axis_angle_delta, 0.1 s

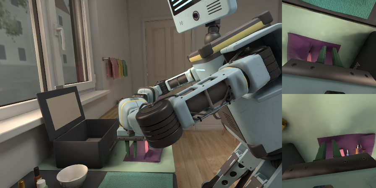R 467 -108 23, 3 -1 -100, -100 -1 -3, 20. L 481 100 24, 2 0 -100, 100 0 2, 20. Base. Camera 332 792 389, 13 -98 -14, -99 -13 -5

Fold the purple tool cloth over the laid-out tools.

right position: 0.5 0.1 -0.6; rotation: 0.09 1.00 -0.02 1.0
left position: 0.5 -0.1 -0.6; rotation: -0.08 1.00 0.00 1.5
